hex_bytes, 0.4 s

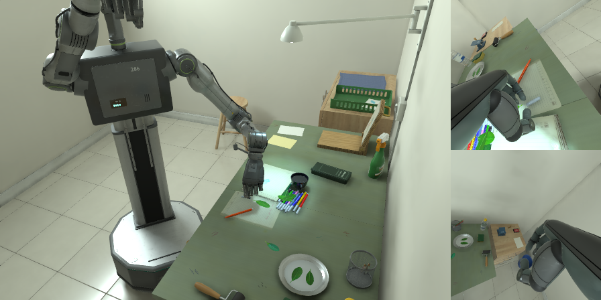R -216 161 817, 0 100 0, 35 0 -94, 10, tips 21 35 128, 21 76 130, 7 51 88, -12 48 79, -26 47 70. L 63 962 1168, 3 99 12, 25 -12 96, 11, tips 21 -36 128, 21 -76 130, 7 -52 88, -12 -48 78, -25 -46 71. Camera 1738, -3 53 85, 100 5 0

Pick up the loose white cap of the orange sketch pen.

800800800800800800E858008008008008008008008008008008008008008008007F77968427FF8087E6E7B800800800800800800800800800800800800800800800
